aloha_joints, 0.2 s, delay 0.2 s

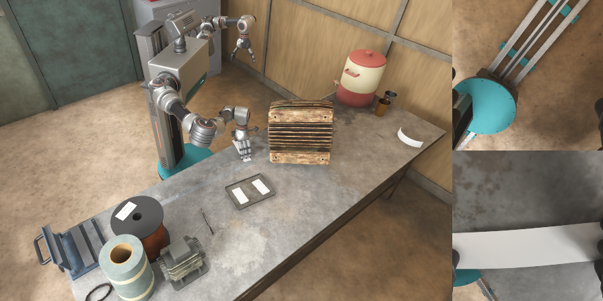R joints 91 36 -114 129 75 -72 144, 456 -136 16, 1 0 -100, 67 -74 1, 126, tips 0 -75 145, 23 73 147, 0 73 147, -23 73 147. L joints 100 117 -83 130 -83 105 16, 231 502 203, 0 0 -100, 100 5 0, 126, tips 0 74 145, 23 -73 147, 0 -73 147, -23 -73 147. Torso joints 531. Base. Camera 842 -1308 1198, -27 66 -70, 93 38 0
[1.743, 2.045, -1.454, 2.263, -1.455, 1.830, 0.274, 1.00, 0.000, 0.074, 0.145, 0.023, -0.073, 0.147, 0.000, -0.073, 0.147, -0.023, -0.073, 0.147, 1.580, 0.622, -1.983, 2.249, 1.304, -1.256, 2.510, 1.00, 0.000, -0.075, 0.145, 0.023, 0.073, 0.147, 0.000, 0.073, 0.147, -0.023, 0.073, 0.147, 0.531, 0.000, 0.000, 0.000]

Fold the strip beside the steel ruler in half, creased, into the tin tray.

[1.744, 2.041, -1.448, 2.262, -1.451, 1.836, 0.278, 1.00, 0.000, 0.074, 0.145, 0.023, -0.073, 0.147, 0.000, -0.073, 0.147, -0.023, -0.073, 0.147, 1.601, 0.633, -1.999, 2.217, 1.327, -1.235, 2.462, 1.00, 0.000, -0.075, 0.145, 0.023, 0.073, 0.147, 0.000, 0.073, 0.147, -0.023, 0.072, 0.147, 0.529, 0.000, 0.000, 0.000]
